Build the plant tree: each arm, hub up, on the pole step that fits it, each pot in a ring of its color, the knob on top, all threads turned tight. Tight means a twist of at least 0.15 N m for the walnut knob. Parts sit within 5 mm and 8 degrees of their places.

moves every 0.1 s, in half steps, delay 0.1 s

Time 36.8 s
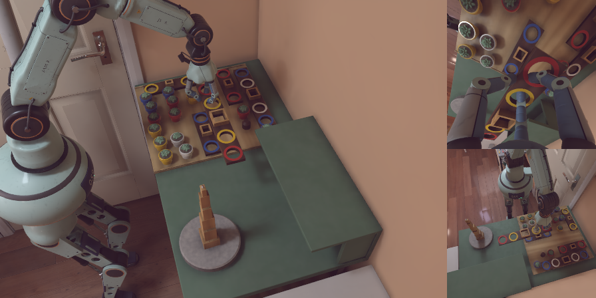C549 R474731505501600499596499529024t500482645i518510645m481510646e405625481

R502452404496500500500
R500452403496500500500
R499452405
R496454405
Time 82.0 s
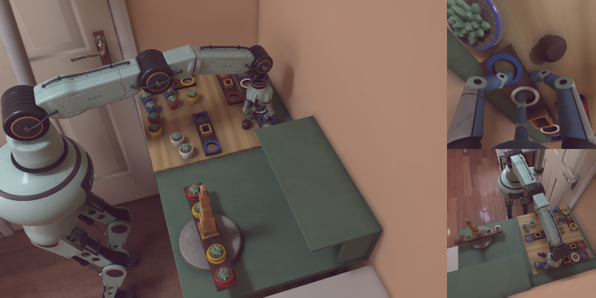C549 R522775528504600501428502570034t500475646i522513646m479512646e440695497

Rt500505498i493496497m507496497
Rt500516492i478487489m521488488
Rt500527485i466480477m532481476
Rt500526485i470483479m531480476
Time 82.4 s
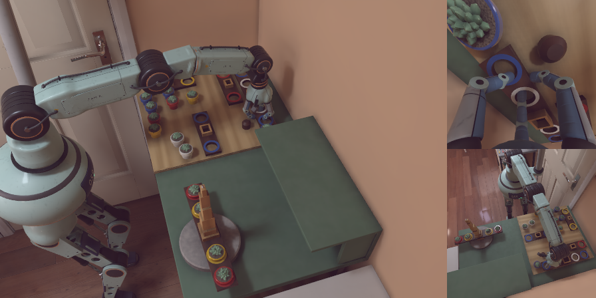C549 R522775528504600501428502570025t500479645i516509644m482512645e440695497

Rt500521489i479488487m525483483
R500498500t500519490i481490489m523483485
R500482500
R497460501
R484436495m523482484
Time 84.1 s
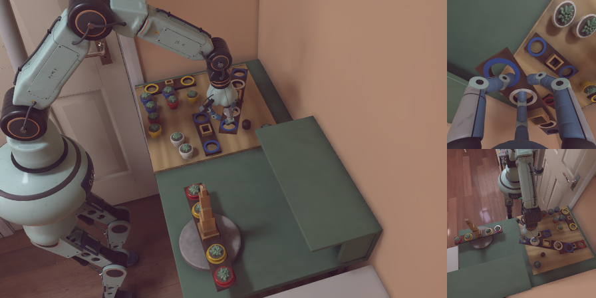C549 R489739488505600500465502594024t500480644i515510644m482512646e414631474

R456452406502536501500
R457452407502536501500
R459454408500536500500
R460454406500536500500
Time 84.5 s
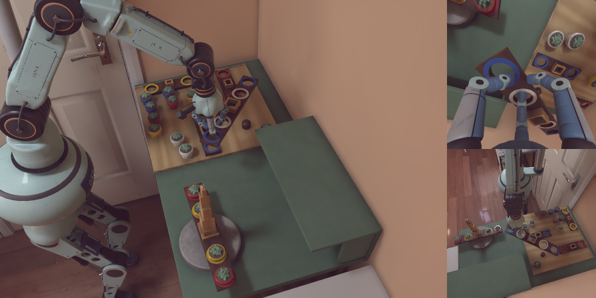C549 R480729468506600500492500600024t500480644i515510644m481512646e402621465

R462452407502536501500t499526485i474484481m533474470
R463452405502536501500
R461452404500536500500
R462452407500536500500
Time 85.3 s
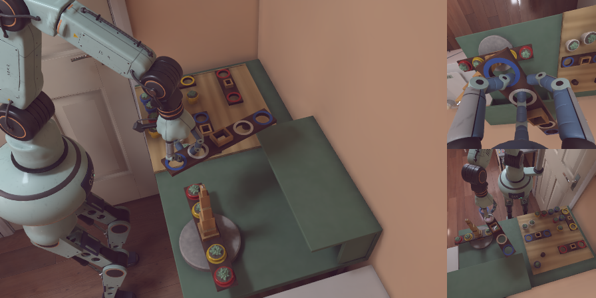C549 R462708427507600499545498589024t500480644i514510644m481511646e383612456

R464456404501534498500
R466460405501528498500
R467466410500520500500t499526485i476484483
R476480433
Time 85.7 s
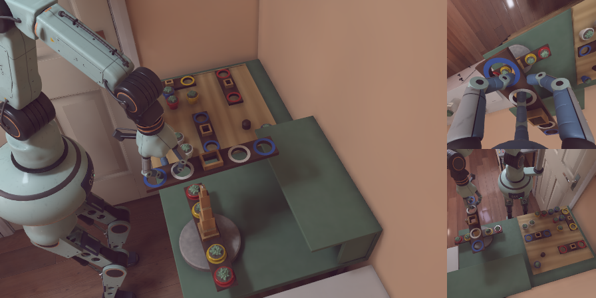C549 R453698404507600499567496575024t500480644i514510644m481511646e380612452

R486492458
R494500480
Rt499526485i476485484
R500500500
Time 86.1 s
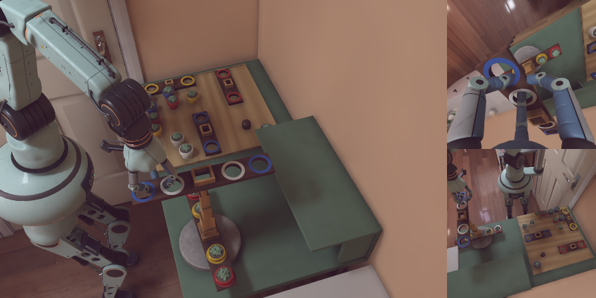C549 R451697396507600498568497573024t500480644i514510644m481511646e381612450

hold
hold
R500512500498500496500
R497530501497498493500t499526486i477485485
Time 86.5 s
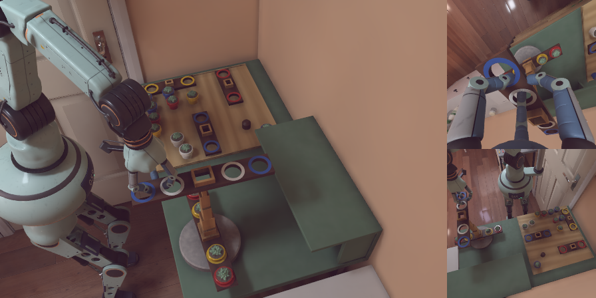C549 R450697396506600498568497573024t500480644i514510644m481511646e381612450

R494552501497498493500t499526485m533474469
R494568501496498495500t499526485i478485485
R497578501498498496500t499526485
R499576502
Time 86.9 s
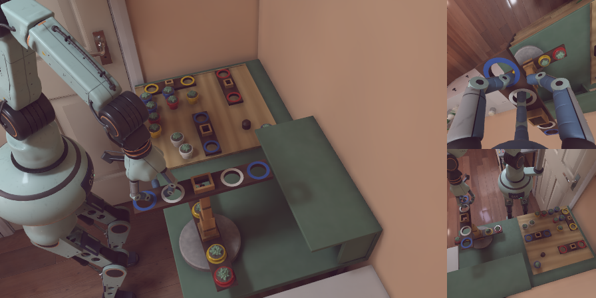C549 R450707396510599496567496574024t500480645i514510644m481511646e381612450

R500560500t499526485m533474468
R499540502498500499500t499526485
R499518502t499526486i478486486
Rt499526485m533474469
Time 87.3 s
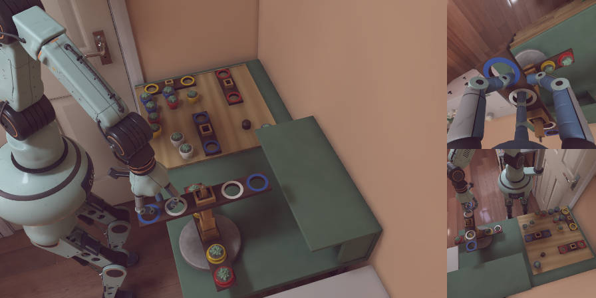C549 R450721396511599495566496575024t500480645i515509644m481511645e385614447

Rt499526485
Rt499526485i479486486
Rt499526485
Rt499526485
Rt499526485
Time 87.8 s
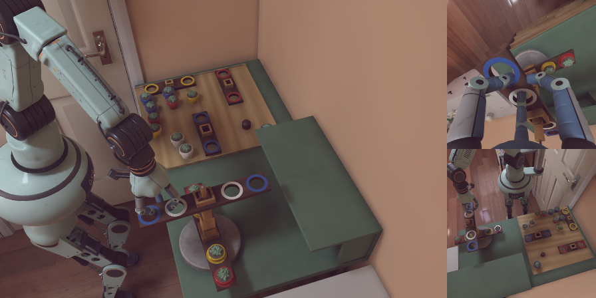C549 R450721397511599495566497575024t500480645i515509644m482511645e385614447

Rt499526485i479487487m533473468
R501500498t499526485
R501508498502500501500t498526485
R500518500503502502500t498526485i480487487
R500518500t498526485
R500514500t498526485
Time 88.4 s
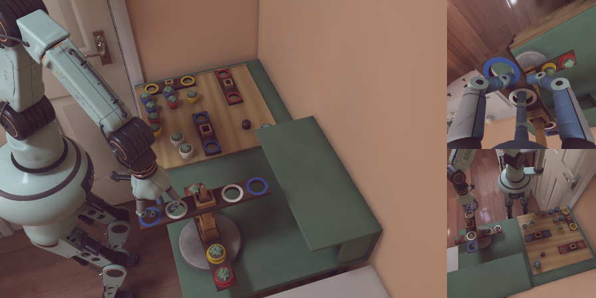C549 R450724396509599496567496574024t500480645i515509644m481511645e387615446

R500512500t498526485i480487488
R499512502t498526485
R500508500t498526485m532473468
R500502500t498526485
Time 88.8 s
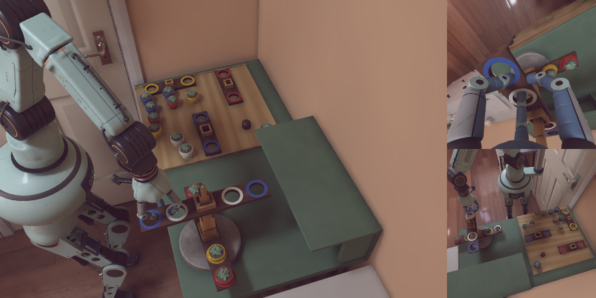C549 R450727397509599496567496574024t500480645i515509644m482511645e388616445

Rt498526485i481488488
Rt498526485
Rt498526485
Rt498526486
Rt498526486
Rt498526486i481488489
R500502500t498526485
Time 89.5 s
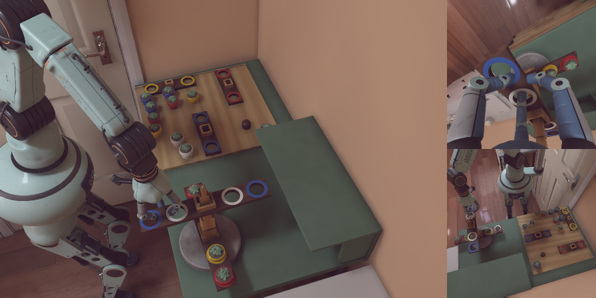C549 R450727397509599496567496574024t500479645i515509644m482511645e388616445

R500514500t498526485i482488489m532472468
R500530500t498526485
R500540500t498526485
R500542500t498526485
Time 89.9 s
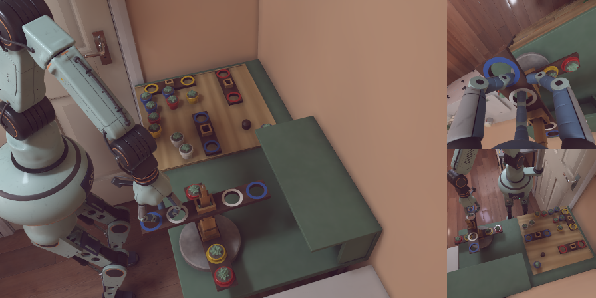C549 R450730396510599496567496574024t500479645i515509644m482511645e390617444

R500530500t498526485
R500520500t498526485
R500514500t498526485
R499514502t498526485i482489490
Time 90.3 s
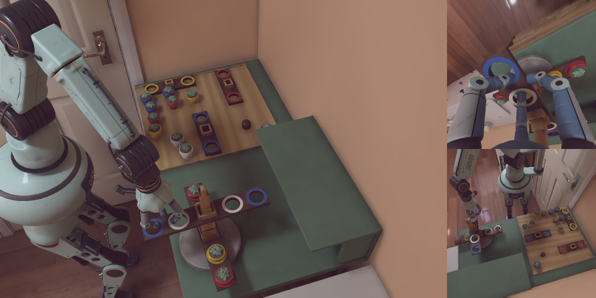C549 R450737396510599496567496574024t500479645i515509644m482511645e393619441

R499510502t498526485i483489490m532472467
Rt498526485
Rt498526485m532472468
Rt498527485
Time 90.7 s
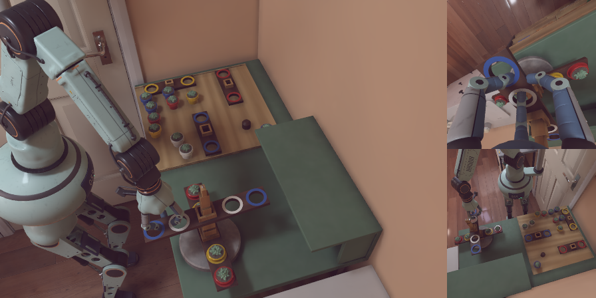C549 R450739397510599496567496574024t500479645i515509644m482510645e394619441

Rt498527485
Rt498527485
Rt498527485i484490491
Rt498527485
R500498500t498527485
R500490500t498527485
R500482500t498527485
Rt498527485
R502498501t498527485
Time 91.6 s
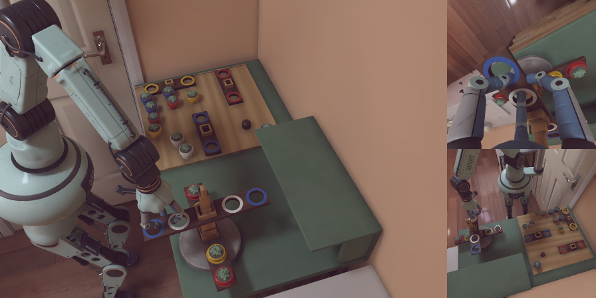C549 R450737397510599496567496574024t500479645i515509644m482510645e393619441

R503510499t498527485
R501514498t498527485
R500510500t498527484m531472468
Rt498527484
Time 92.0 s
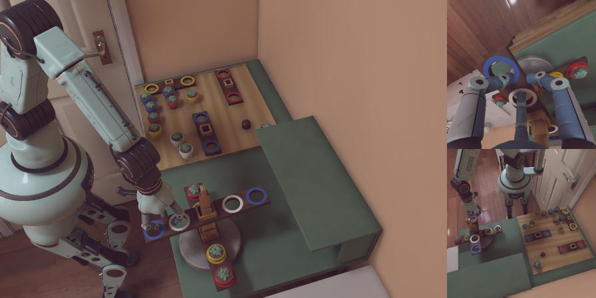C549 R450739396510599496567496574024t500479645i515509644m482510645e394619441

Rt498527484
Rt498527484
Rt498527484
Rt498527484
Rt498527484
Rt498527484
R500498500t498527484
R500490500t498527484
R500484500t498527484
R497486501t498527484
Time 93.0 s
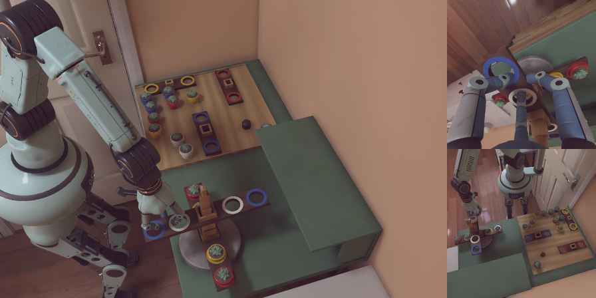C549 R450739396509599496567496574024t500479645i515509644m482510645e394619441

R496492500t498527484
R496500500t498527484
R497506501t498527485
R498510499t498527485
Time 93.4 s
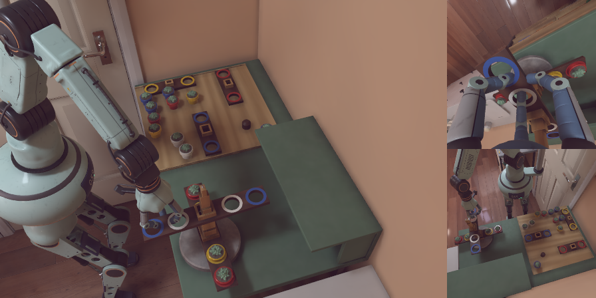C549 R450737396509599496567496574024t500479645i515509644m482510645e393619441

R500512500t498527485
R500508500t498527485i485491492m531472469
Rt498527484
Rt498527484
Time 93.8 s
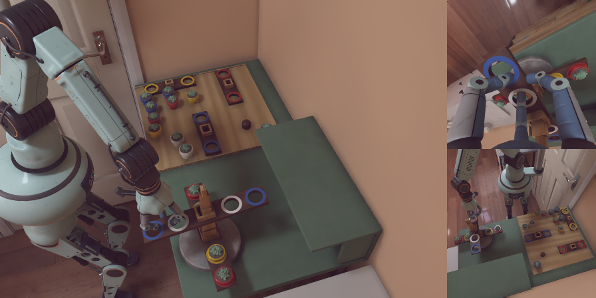C549 R450739396510599497567496574024t500479645i515509644m482510645e394619441

Rt498527484
Rt498527484
Rt498527484
Rt498528484
Rt498528484
R500498500t498528484
R500490500t498528484
R500484500t498528484
R502486501t498527484
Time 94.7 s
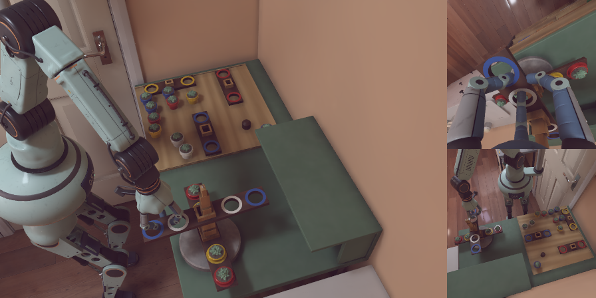C549 R449738396510599496567496574024t500479645i515509644m482510645e393619441

R505494503t498527484
R506500502t498528484
R504504500t498528484
R502510501t498528484
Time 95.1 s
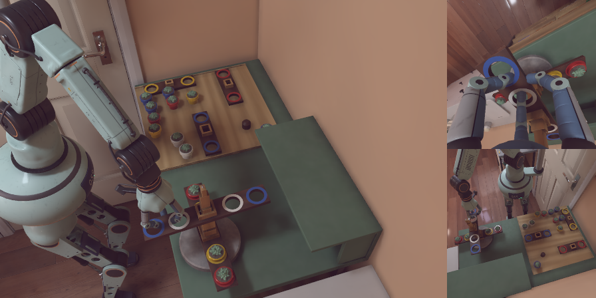C549 R450737397509599496567496574024t500479645i515509644m482510645e393619441

R502514501t498528484
Rt498528484
R500504500t498528484
Rt498528484
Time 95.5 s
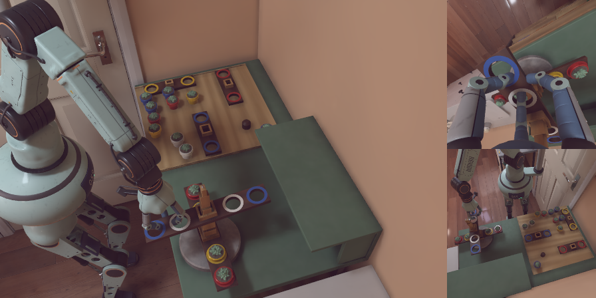C549 R451739397510599497567496574024t500479645i515509644m482510645e394620441

Rt498528484
Rt498528484
Rt498528484m530472470
Rt498528484
Rt498528484
R500498500t498528484
R500490500t498528484
R500482500t498528484
R496486500t498528484
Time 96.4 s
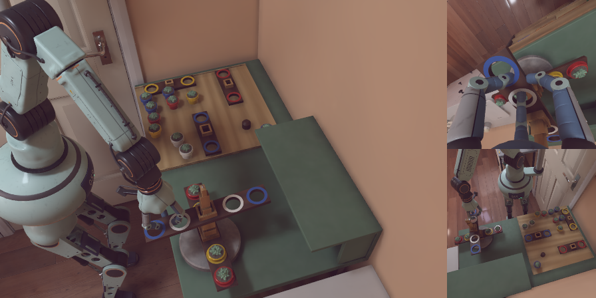C549 R451738397510599497567496574024t500479645i515509644m482510645e394619441

R494494498t498528484
R494500498t498528484
R494504498t498528484
R496510500t498528484
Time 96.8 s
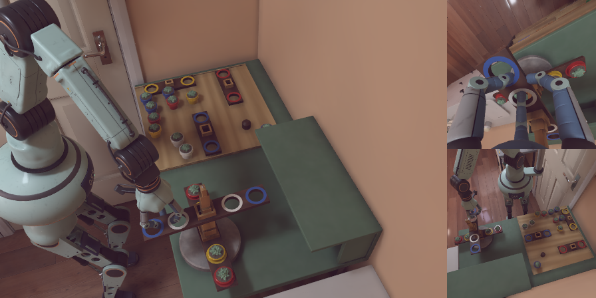C549 R450737396510599496567496574024t500479645i515509644m482510645e393619441

R497514501t498528484
R500510500t498528483
Rt498528483
R498502499t498528483
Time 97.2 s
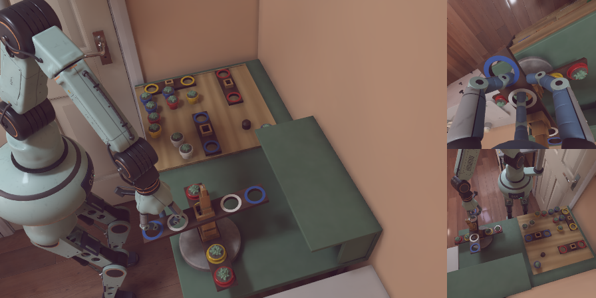C549 R449739396510599497567496574024t500479645i515509644m482510645e393619441

Rt498528483
R500500500t498528483
Rt498528483
Rt498528483
Rt498528483
R500498500t498528483
R500490500t498528483
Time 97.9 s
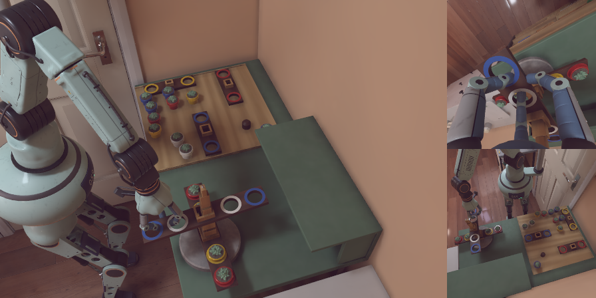C549 R449739396510599497567496574024t500479645i515509644m482510645e394619441

R500482500t498528483
R502486501t498528483
R506494502t498528484m530471470
R508498503t498528484
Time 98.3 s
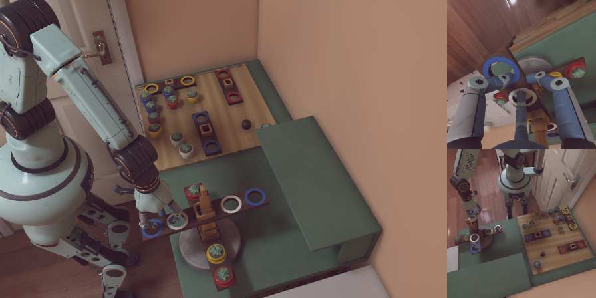C549 R449737396509599496567496574024t500479645i515509644m482510645e393619441

R508498503t498528484
R506502502t498528483
R503506502t498528483
R502510501t498528483
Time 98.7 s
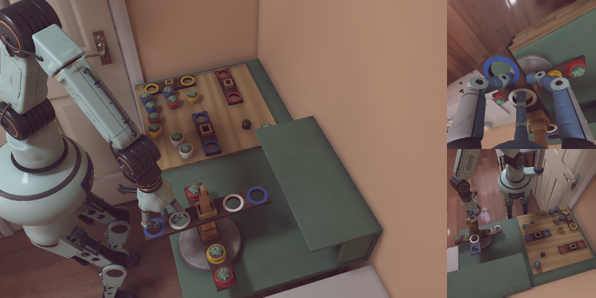C549 R451737397510599496567496574024t500479645i515509644m482510645e394619441

R502512501t498528483
R500510500t498528483
Rt498528483
Rt498528483
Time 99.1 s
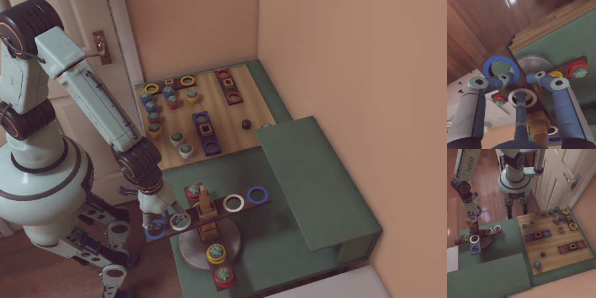C549 R451739397510599497567496574024t500479645i515509644m482510645e394620441

Rt498528483
Rt498528483
Rt498528483
Rt498528483
Rt498528483
R500500500t498528483
R500492500t498528483
R500484500t498528483
R498486499t498528483
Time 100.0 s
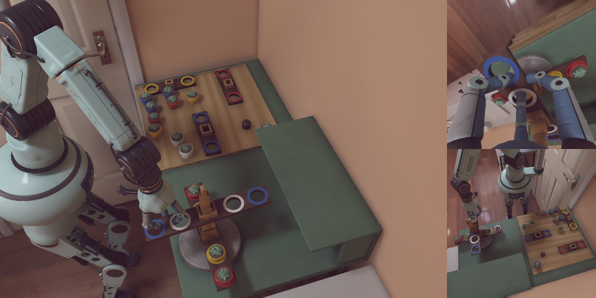C549 R451738397510599497567496574024t500479645i515509644m482510645e394619441

R496492500t498528483
R495500497t498528484
R497506498t498528484
R498510499t498528484
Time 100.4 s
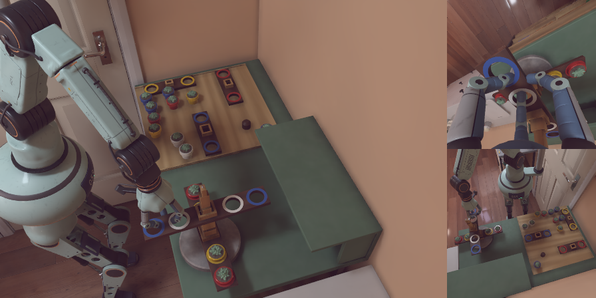C549 R450737397510599496567496574024t500479645i515509644m482510645e393619441

R497512501t498528484
R497510501t498528484
R500504500t498528484
Rt498528484
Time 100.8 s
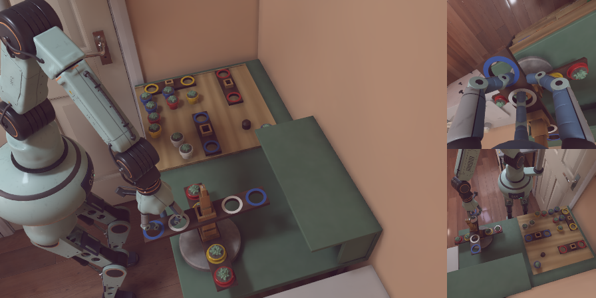C549 R450739397510599497567496574024t500479645i515509644m482510645e394619441

Rt498528483i486491492
Rt498528483
Rt498528484
Rt498528484
Rt498528484
R500498500t498528484
R500490500t498528484
R500484500t498528484
R502488501t498528484
R504498500t498528484
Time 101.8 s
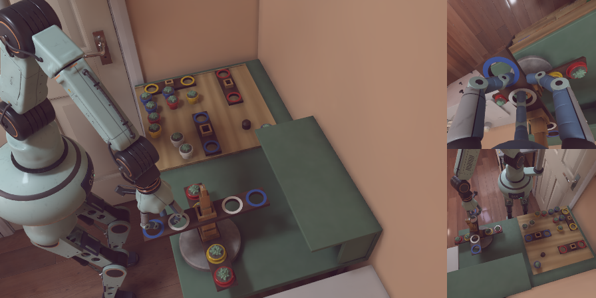C549 R450738397510599496567496574024t500479645i515509644m481510645e393619441

R503508499t498528484
R500514500t498528484
R500510500t498528484
R500504500t498528484
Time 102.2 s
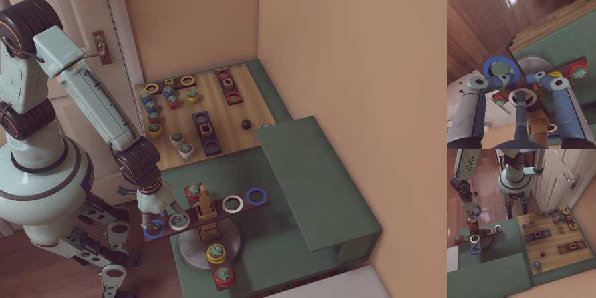C549 R450739397510599496567496574024t500479645i515509644m482510645e394619441

Rt498528483i486491493
Rt498528483
Rt498528483
Rt498528483
Rt498528483
Rt498528483
Rt498528483
Rt498528483
Rt498528483
Rt498528483
Rt498528483
Rt498528483
Rt498528483
Rt498528483
Rt498528483
Rt498528483
Rt498528483
R500500500t498528483
R500492500t498528483
R500484500t498528483
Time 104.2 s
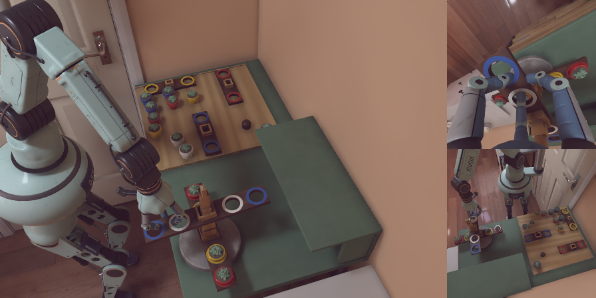C549 R450739397510599497567496574024t500479645i515508645m482510645e394619441

Rt498528483
R500494500t498528483
Rt498528483
Rt498528483
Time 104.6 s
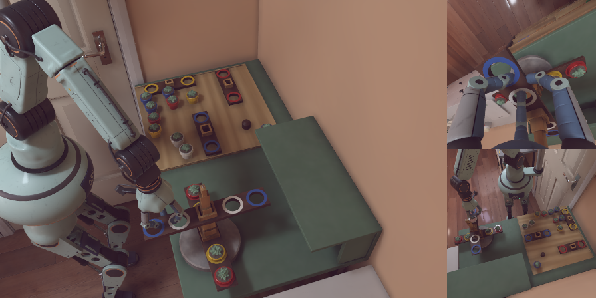C549 R450737397509599497567496574024t500479645i515509645m481510645e393619441

Rt498528484
Rt498528484
Rt498528484
Rt498528484
Rt498528484
R498502499t498528484
R498504499t498528484
R498510499t498528484
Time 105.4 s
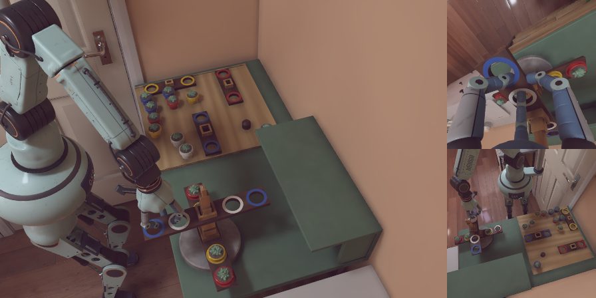C549 R450737396509599496567496574024t500479645i515509645m482510645e393619441

R500512500t498528484
R500508500t498528483
Rt498528483
Rt498528483
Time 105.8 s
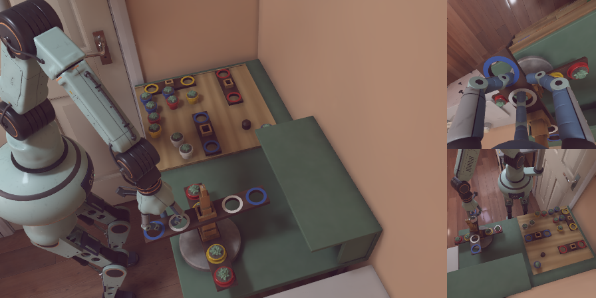C549 R450739396510599497567496574024t500479645i515508645m482510645e394620440

Rt498528483
Rt498528483
Rt498528483
Rt498528483
Rt498528483
Rt498528483
R498500499502500501500t498528483
R498500499504500500500t498528483
R498500499504500500500t498528483
R498500499503500502500t498528483
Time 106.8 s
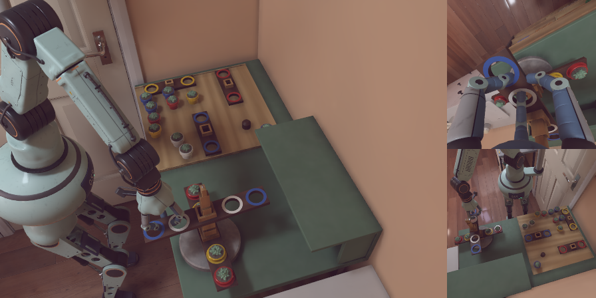C549 R450739396510600498567495574024t500479645i515509645m482510645e394620440

R500500500502500501500t498528483i485491492
Rt498528483
R500498500498500499500t498528483
Rt498528483
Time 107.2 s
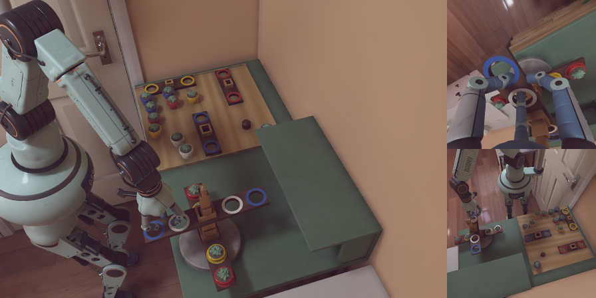C549 R450739396509600500567494574024t500479645i515509645m482510645e395620439

Rt498528483
Rt498528483
Rt498528483
Rt498528483
Rt498528483
Rt498528483
Rt498528483
Rt498528483
Rt498528483
R500500500t498528483
R500500500502500501500t498528483
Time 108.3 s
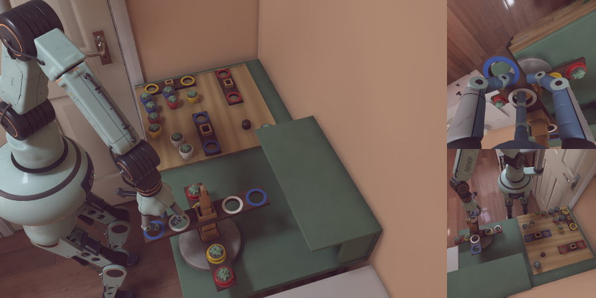C549 R450739396509600499567495574024t500479645i515509645m482510645e394620440

R502500501t498528483
Rt498528484
R500500500t498528484
Rt498528484
Rt498528484
Rt498528484
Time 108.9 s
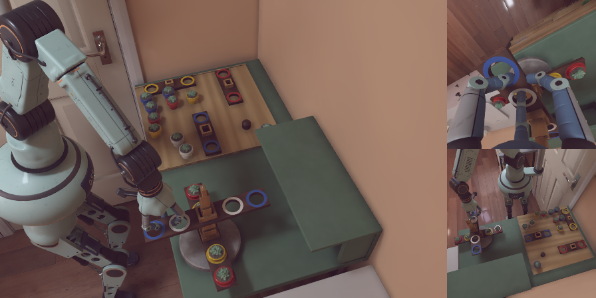C549 R450740397508600500567495574024t500479645i515509645m481510645e395620439

R500500500t498528484
Rt498528484
Rt498528484
Rt498528484
Rt498528484
Rt498528484
R500502500t498528484
R500506500t498528484
R500510500500500500500t498528484
R500512500499500502500t498528484
R500512500t498528484
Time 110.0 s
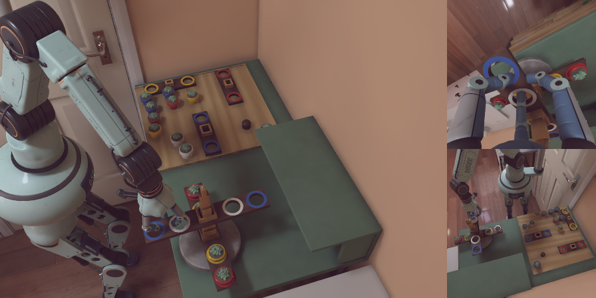C549 R450741397508600500567495574024t500479645i515509645m481510645e396621439

R500510500t498528484
R500510500500502500500t498528484
R500510500t498528484
R500510500t498528484
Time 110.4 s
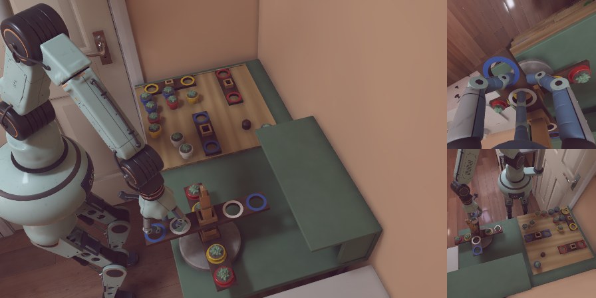C549 R450744396507600499567496574024t500479645i515509645m482510645e397622438

R500512500t498528484
R500512500t498528484
R500512500t498528484
R499498502t498528484
